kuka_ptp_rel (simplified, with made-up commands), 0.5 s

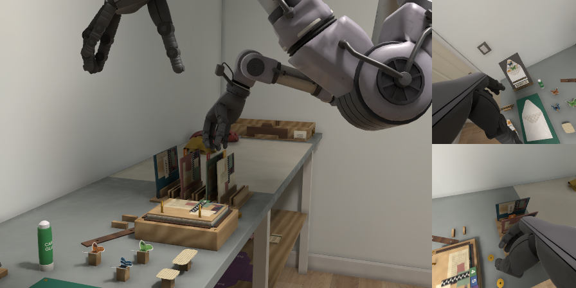R joints -6 18 112 15 -81 72, 439 -329 186, 10 54 -83, 55 -73 -40, 21, tips 15 29 124, 22 65 125, 5 65 125, -12 65 122, -32 66 109. L joints 26 16 116 -164 104 -172, 527 210 393, 0 -1 -100, -100 0 0, 96, tips 15 12 123, 26 -105 124, 5 -106 125, -16 -106 122, -40 -102 103. Torso joints 714. Base. Camera 387 899 407, 4 -98 -18, -100 -4 1

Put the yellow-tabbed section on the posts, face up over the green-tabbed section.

R: PTP_REL {A1 -14.02, A2 20.53, A3 -1.07, A4 13.66, A5 30.89, A6 -22.58}
R: GRIP(20.9)
